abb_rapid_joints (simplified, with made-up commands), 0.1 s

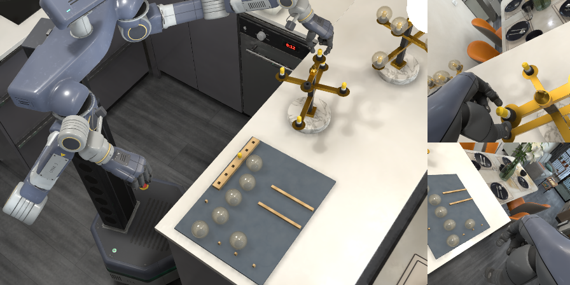R joints 91 90 -36 107 101 -105 12, 343 -372 411, 0 0 -100, 99 15 0, 24, tips 15 20 125, 15 74 126, 6 44 75, -10 40 66, -21 40 59. L joints 38 84 -54 51 58 -74 5, 696 351 281, 2 -1 -100, -100 -1 -2, 16, tips 15 -25 125, 15 -68 126, 6 -44 72, -10 -41 63, -21 -40 57. Torso joints 702. Base. Camera 863 -1020 1614, -24 55 -80, 95 31 -8
T_ROB_R: MoveAbsJ [90.6,90.1,-35.6,107.4,100.8,-105.2,12.3], v10, fine, tool0;
T_ROB_R: g_MoveTo 23.8;
T_ROB_R: Set_thumb [15.1,19.9,124.6];
T_ROB_R: Set_index [15.3,74.0,125.6];
T_ROB_R: Set_middle [6.4,43.6,74.5];
T_ROB_R: Set_ring [-9.8,40.3,65.9];
T_ROB_R: Set_little [-21.0,39.5,59.1];
T_ROB_L: MoveAbsJ [38.1,83.7,-54.0,50.5,57.8,-74.2,4.8], v10, fine, tool0;
T_ROB_L: g_MoveTo 15.9;
T_ROB_L: Set_thumb [15.2,-25.3,124.6];
T_ROB_L: Set_index [15.4,-68.3,125.6];
T_ROB_L: Set_middle [6.2,-44.1,71.9];
T_ROB_L: Set_ring [-10.1,-41.2,62.8];
T_ROB_L: Set_little [-21.4,-39.6,56.9];
Set_torso [701.9];
Set_base [0.0,0.0,0.0];

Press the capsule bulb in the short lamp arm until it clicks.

T_ROB_R: Set_thumb [15.8,20.5,124.4];
T_ROB_R: Set_index [14.4,74.0,125.5];
T_ROB_R: Set_middle [6.3,43.5,74.6];
T_ROB_R: Set_ring [-9.9,39.7,65.8];
T_ROB_R: Set_little [-20.7,39.5,59.2];
T_ROB_L: MoveAbsJ [37.7,85.4,-53.2,50.0,58.2,-75.7,4.8], v80, fine, tool0;
T_ROB_L: g_MoveTo 15.7;
T_ROB_L: Set_thumb [15.6,-25.0,124.6];
T_ROB_L: Set_index [15.3,-67.9,125.5];
T_ROB_L: Set_middle [6.3,-43.2,74.0];
T_ROB_L: Set_ring [-10.2,-41.1,64.4];
T_ROB_L: Set_little [-21.5,-39.6,58.6];
Set_base [0.0,0.1,0.0];
